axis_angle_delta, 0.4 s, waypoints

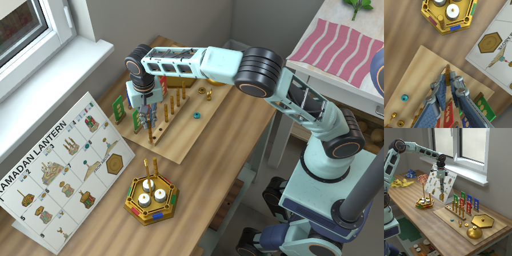R 578 141 185, 0 0 -100, 65 76 0, 10. Base. Camera 70 757 1242, 29 -51 -81, -87 -50 1

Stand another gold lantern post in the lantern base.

position: -2.6 12.6 0.8; rotation: 1.00 -0.03 0.08 0.2; gripper: 0.0
base: 0.0 0.0 0.0
